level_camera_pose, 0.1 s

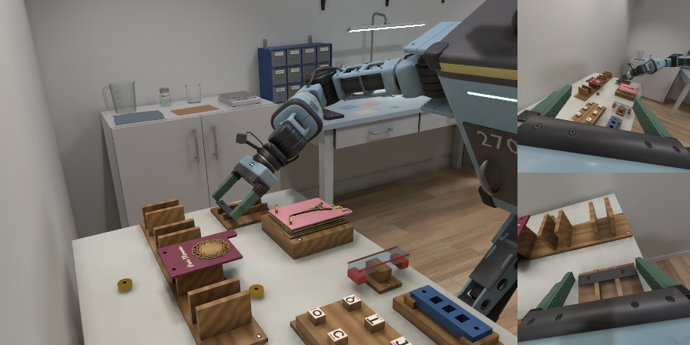R -98 414 916, -72 60 -34, -42 0 91, 110. L 322 166 394, -79 13 59, 61 17 77, 110. Base. Camera 451, -2 35 94, 100 6 0
R476603479428560466458500591110 L581541349421513559561517577110 B500500500

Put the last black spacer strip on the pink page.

R476603479428560466458500591070
